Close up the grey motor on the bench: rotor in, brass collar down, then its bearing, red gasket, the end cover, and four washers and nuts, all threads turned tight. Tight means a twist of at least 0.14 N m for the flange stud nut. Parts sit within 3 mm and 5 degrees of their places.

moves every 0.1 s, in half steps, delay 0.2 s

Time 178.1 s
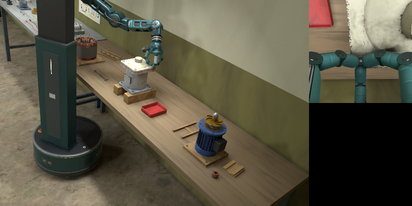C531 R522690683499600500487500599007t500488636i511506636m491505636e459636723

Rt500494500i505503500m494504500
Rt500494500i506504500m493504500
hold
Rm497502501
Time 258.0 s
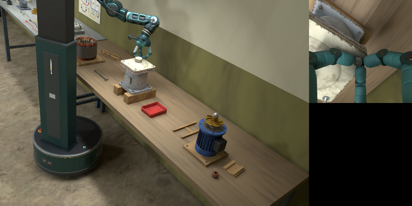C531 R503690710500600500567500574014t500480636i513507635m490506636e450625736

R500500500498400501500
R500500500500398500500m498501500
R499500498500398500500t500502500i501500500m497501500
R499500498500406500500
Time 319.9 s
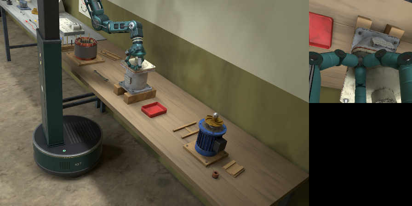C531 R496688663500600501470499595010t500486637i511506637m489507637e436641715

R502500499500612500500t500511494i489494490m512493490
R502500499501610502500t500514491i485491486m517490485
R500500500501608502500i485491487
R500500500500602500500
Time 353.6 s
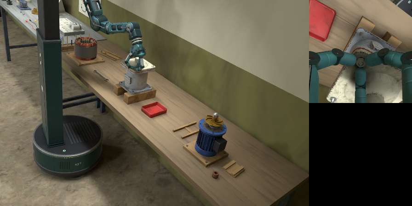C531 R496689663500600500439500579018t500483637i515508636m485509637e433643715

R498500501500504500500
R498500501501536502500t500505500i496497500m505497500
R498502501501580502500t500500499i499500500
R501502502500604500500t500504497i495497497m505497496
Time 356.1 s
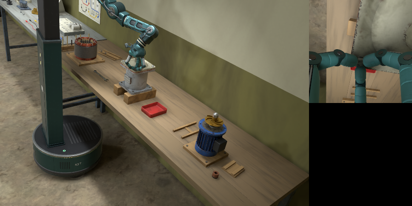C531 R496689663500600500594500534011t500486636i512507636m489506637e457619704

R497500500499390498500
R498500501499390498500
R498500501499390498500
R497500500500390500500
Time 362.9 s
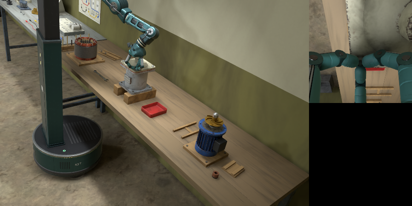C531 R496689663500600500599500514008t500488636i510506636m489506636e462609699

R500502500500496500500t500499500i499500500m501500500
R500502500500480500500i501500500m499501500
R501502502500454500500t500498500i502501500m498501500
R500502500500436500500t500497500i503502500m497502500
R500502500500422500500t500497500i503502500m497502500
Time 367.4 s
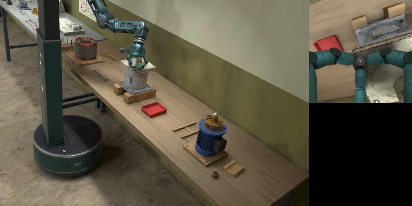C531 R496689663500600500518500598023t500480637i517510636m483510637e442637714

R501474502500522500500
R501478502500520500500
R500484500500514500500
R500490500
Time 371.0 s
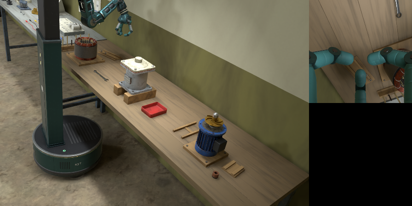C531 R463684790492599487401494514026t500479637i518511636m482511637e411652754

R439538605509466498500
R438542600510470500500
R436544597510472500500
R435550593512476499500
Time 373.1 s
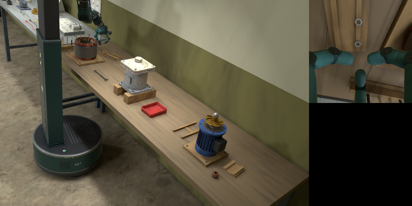C531 R420726843500600500409500459026t500479637i518511636m482511637e400650772

hold
hold
hold
hold
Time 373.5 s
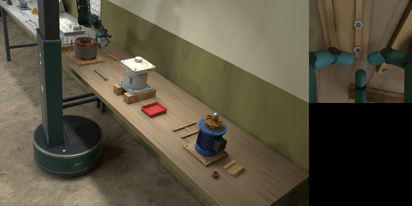C531 R420732843500600500409500459026t500479637i518511636m482511637e400657772

R500502500
R503510500500504500500
R506522501500508500500
R508534504500512500500
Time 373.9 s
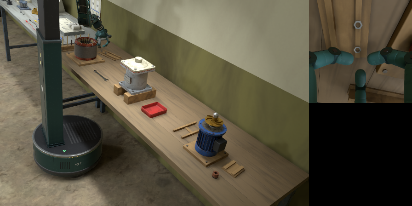C531 R420732843500600500409500459026t500479637i518511636m482511637e400657772

R506542505500514500500
R504536502500510500500
R503522500500504500500
R502510499
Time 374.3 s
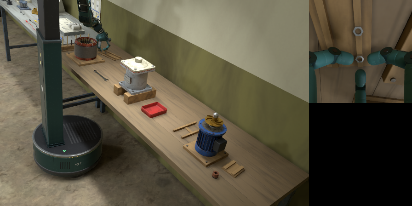C531 R421740843500600500406500467026t500479637i518511636m482511637e401654777

hold
R499500498
hold
Rt500503500i498499500m503498500
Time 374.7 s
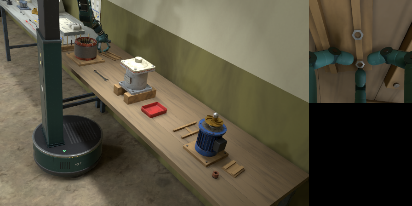C531 R422742843500600500405500468026t500479637i518511636m482511637e401653780

Rt500506500i496498500m505497500
hold
Rt500504500i496498500m505497500
R500500500t500504500i496498500m505497500
Rt500504500i496498500m505497500
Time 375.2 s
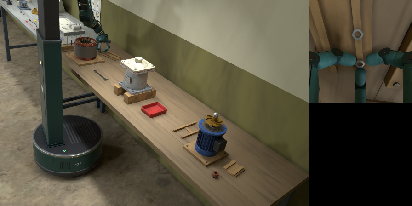C531 R421742843500600500405500468018t500484637i516509636m485508637e401653780

Rt500504500i496498500m505497500
Rt500500499i499500500m501499499
Rt500503497i495497496m505497495
Rt500506494i491495492m509495491
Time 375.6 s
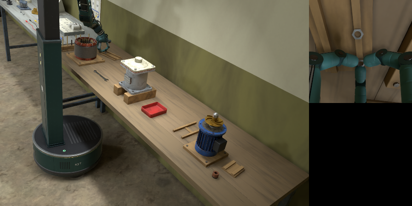C531 R421742844500600500405500468010t500487637i512507637m490506638e401653780

Rt500509494i488493490m512493490
Rt500508495i489494492
hold
hold
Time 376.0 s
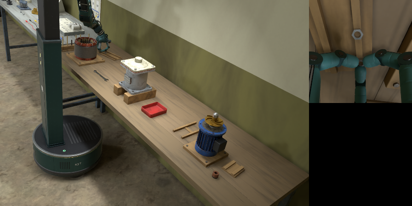C531 R421742843500600500405500468008t500488635i511507636m490506636e401653780

R500494500
R500486500
R500476500
R500470500
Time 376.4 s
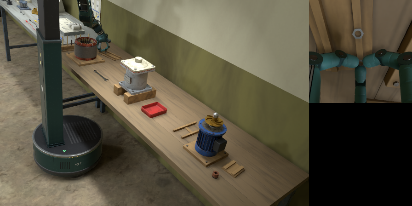C531 R421741844500600500405500468008t500488636i511507636m490506636e401653779

R500468500
R502474499
R502484499
hold
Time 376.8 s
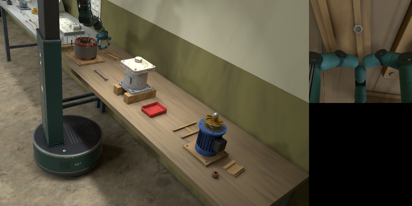C531 R421735844500600500405500468008t500488636i511507636m490506636e401655776

hold
hold
R498496501
R500482500e500482503
R500466500e500464503
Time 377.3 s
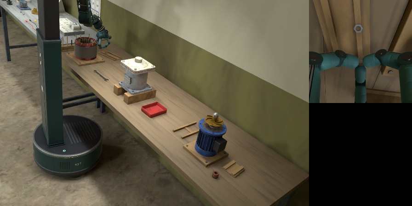C531 R422734843500600500405500468008t500488636i511507636m490506636e401655775

R500460500e500456503
R500466500e500464503
R500480500e500478503
hold
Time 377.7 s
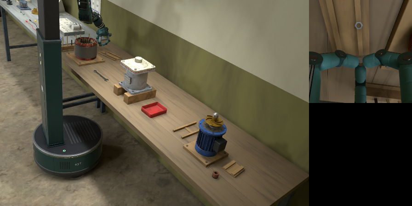C531 R421729844500600500405500468008t500488636i511507636m490506636e400649775

hold
hold
Ri489493491m511493491
hold
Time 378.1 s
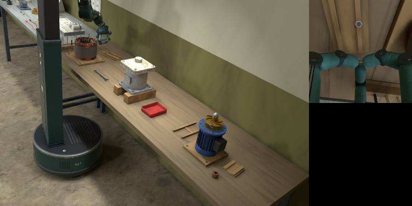C531 R421725844500600500405500468008t500488636i511507636m490506636e400646775

R506494498500502500500
R515486493500504500500
R530470487499510498500
R547452476499514498500t500505497i492495494m507495495
R561444461500518500500
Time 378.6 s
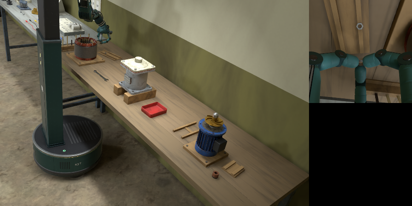C531 R424723843500600500405500470008t500488636i511507636m490506636e401647775

R566442444500522500500t500506497i491494493m509495494
R563446431499526498500t500507496i490494492m510494493
R558450425497526500500t500507495i489493490m511493491
R552454420498528501500i489493491
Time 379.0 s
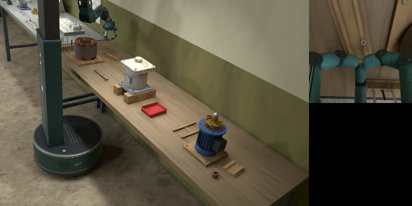C531 R435712835500600500402500482008t500488636i511507636m490506636e404649767

R548458415498528501500i489493491
R546460412497528500500i489493491
R543460409498530501500
R539462407498532501500
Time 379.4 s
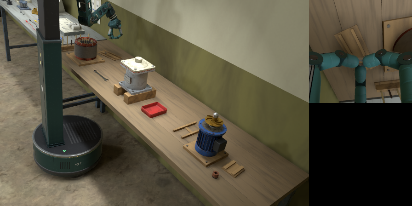C531 R448701815499600499400499505008t500488636i511507636m490506636e405652758

R538462405498532501500
R535462405498532501500
R534462406500532500500
R532462404500532500500
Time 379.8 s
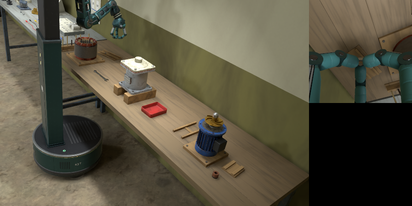C531 R457692795498600500404498529008t500488636i511507636m490506636e404653749

R530462404498534501500
R530462404498534501500
R530462404500532500500
R530462404500532500500
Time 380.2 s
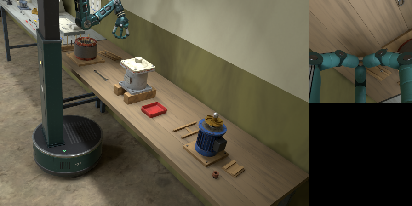C531 R463684774497600501415497552008t500488636i511507636m490506636e403654745

R531460403500530500500
R531460403497528500500
R528462402497526500500
R526462402498524497500
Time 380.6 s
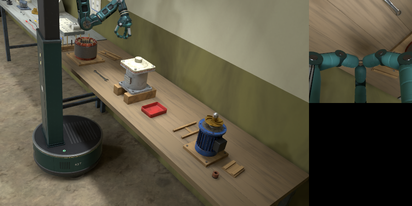C531 R469675753497600503429496570008t500488636i511507636m490506636e406654744

R526462402496522498500
R522462405496520498500
R520464411496516498500
R515472431496512498500
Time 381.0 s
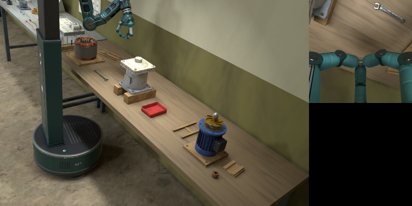C531 R475667731499600503442497582008t500488636i511507636m490506636e414653742

R507482454494508499500
R505492476t500506496i491493492m509494492
R502496493t500505497i492494494m508495494
Ri492494494
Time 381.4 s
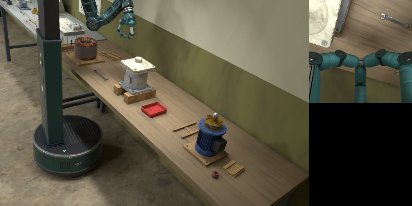C531 R477662718500600500449500586008t500488636i511507636m490506636e422651738

Ri492494494
Ri492494494
B500500494
B500500479
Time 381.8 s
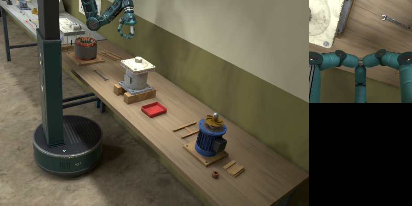C531 R477662718500600500449500586008t500488636i511507636m490506637e422651738

R499500498i492494494 B500500462
Ri492494494 B500500452
Ri492494494 B500500455
Ri492494494 B500500469
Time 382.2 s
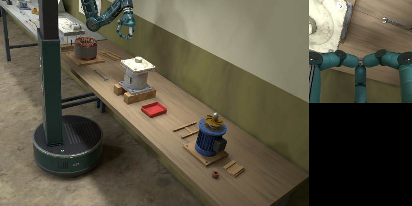C531 R476662712500600499454500589008t500488636i511507636m490506637e422651735

Ri492494494m507495494 B502500488
R501500504i492494494m507495494 B512500499
Ri492494494m507495494 B526500502
Ri492494494m507495494 B534500501
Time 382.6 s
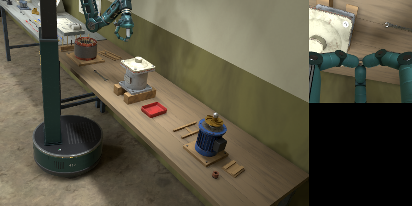C531 R475662703500600500463500593008t500488636i511507636m490506637e423651731

Ri492494494m507495494 B531500501
Ri492494494m507495494 B519500501
R495498496i492494494m507495494
Ri493494494m507495494
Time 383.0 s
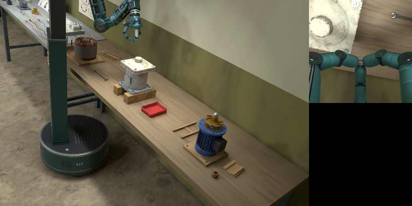C531 R489662708499600499463500593008t500488636i511507636m490506637e434651735

Ri493494494m507495494
Ri493494494m507495494
Ri493494494m507495494
Ri493494494m507495494
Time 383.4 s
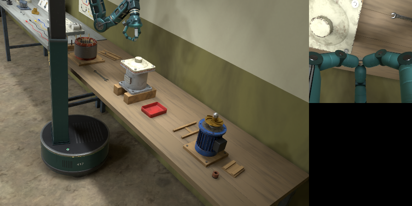C531 R486661707500600500463500593008t500488636i511507636m490506637e436651736

Ri493494494m507495494
Ri493494494m507495494
Ri493494494m507495494
Ri493494494m507495494
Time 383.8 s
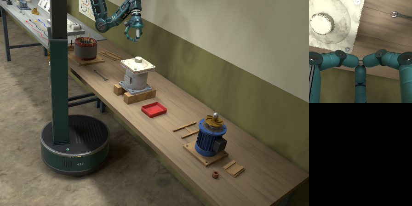C531 R488662708500600500463500593008t500488636i511507636m490506637e436651736

R510500497500498500500i493494494m507494494
R521500491498496501500i493494493m507494494
R540496480498494501500i493494493m507494494
R557492469498490501500i493494494m507494494
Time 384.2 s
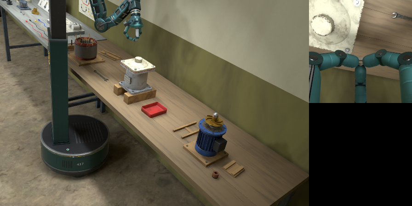C531 R489662707500600500462500592008t500488636i511507636m490506637e436651736

R572494462501488502500i493494494m507494494
R584498458503488500500i492493493m508494493
R586508451502484499500t500506496i491493492m510493492
R581522448502480499500t500507495i489492491m511493491
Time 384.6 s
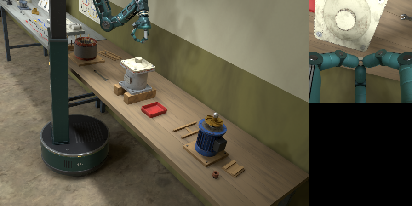C531 R502661700498600500455499589008t500488636i511507636m490506637e445647732

R565542447500480497500i489492491m511492491
R547560446499480496500i489492491m511492490
R529570455499482496500i489492491m511492490
R514574469499486496500i489492491m511492490
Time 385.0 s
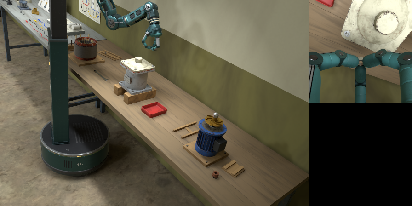C531 R518667689498600501443498582008t500488636i511507636m490506636e455641725

R505564484498492497500i489492491m511492490
R500544493498496497500i489492491m511492490
R499522498499498498500i490492491m510493491
Rt500505497i493494494m507494494
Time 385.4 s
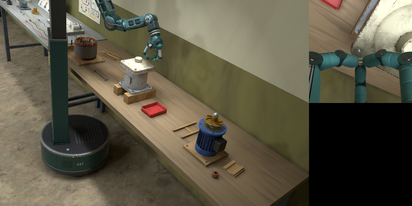C531 R521680683499600500436499577008t500488636i511507636m490506636e453642723

Ri493494494m507494494
Ri493494494m507494494
R500500500i493494494m507494494
R500502500500498500500i493494494m507494493
R503504500500494500500i493494494m507494493
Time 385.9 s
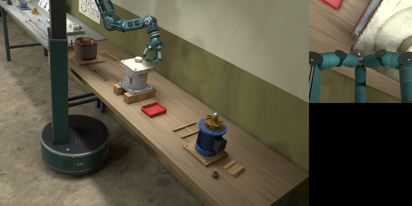C531 R521683683500600500435500576008t500488636i511507636m490506637e452642723

R503506500500490500500i493494494m507494493
R503508500500490500500i493494494m507494494
R503510500500488500500i493494494m507494494
R503510500500488500500i493494494m507494494
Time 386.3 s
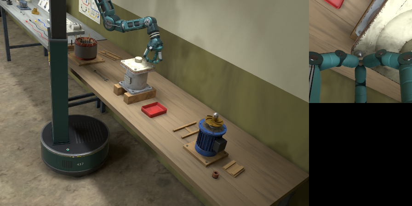C531 R521684683500600500432500573008t500488636i511507636m490506636e451643723

R503510500500490500500i493494494m507494494
R503510500500492500500i493494494m507494494
R500510500i493494494m507494494
R498510501i493494495m507494494
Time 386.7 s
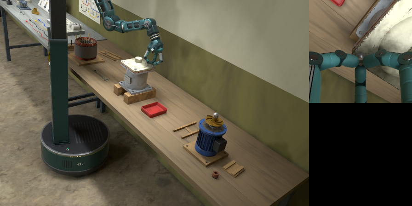C531 R522686683500600500426500567008t500488636i511507636m490506636e451643723

R500508500i493494495m507494494
Ri493494495m509493493
Rt500506496i492493493m510493492
Ri491493493m511492491
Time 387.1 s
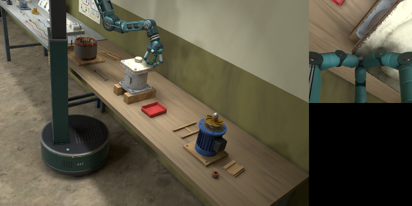C531 R522688683500600500425500566008t500488636i511506636m490506636e451643723

R500504500500502500500t500508495i490492491m512491490
R499502498500534500500t500510493i486490488m516489486
R499502498500578500500t500511492i486490487m516489485
R499502498500604500500i486490487m516489485
R499502498500612500500i486490487m516489485
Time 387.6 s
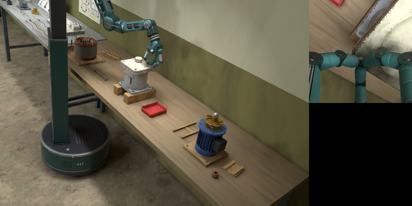C531 R522688683500600500432500573008t500488636i511506636m490506636e451643724

R499502498501612502500i486490487m516489485
R499502498501612502500i486490487m516489485
R499502498500612500500i486490487m516489485
R499502498500612500500i486490487m516489485
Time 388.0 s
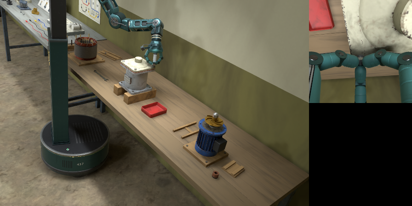C531 R522688683501600501506499600008t500488636i511506636m490506636e461636723

R500502500501610502500i486490487m516489485
R500502500501606502500i486490487m516489485
R499500498500578500500i486490487m516489485
R499500498500536500500i486490487m516489485
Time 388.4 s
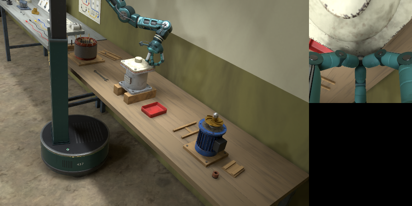C531 R522688683500600500578500563008t500488636i511506636m490506636e474623718

Ri486490487m516489485
Ri486490487m516489485
Rt500510493i486490488m515489486
Rt500505497i493495495m508494494
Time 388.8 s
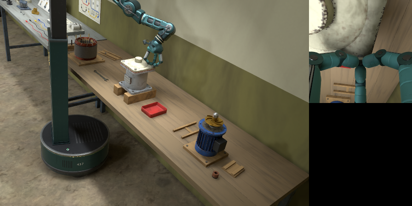C531 R522688683500600500595500531008t500488636i511506636m490506636e480614713

R500500500500496500500t500499500i499500500m501500500
R500500500500468500500i501500500m499500500
R500502500502424499500t500498500i502501500m498501500
R498502501500396500500t500497500i502501499m497502500
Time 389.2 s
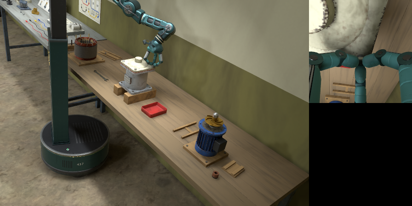C531 R522687683500600500594500535008t500488636i511506636m490506637e480614714

R498500501499388498500t500496500i503502499m496502500
R500500500499388498500
R500500500499390498500i501501500m498501500
R498500501498390501500i500500501
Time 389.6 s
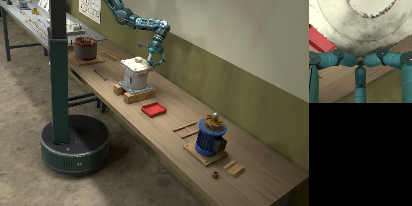C531 R522688683500600501545499589015t500484636i514508635m487508636e469629720

R497500500498388501500i500500501
R499500498499388498500t500500501
R499500498499390498500
R499500498499420498500
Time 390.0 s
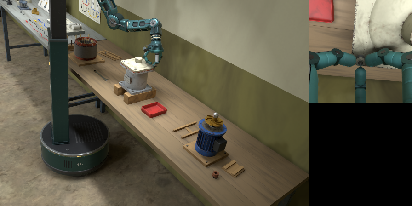C531 R522688683500600500464499593017t500483636i515508636m486508637e457640724

R499500498499464498500
R500500500500492500500
hold
hold
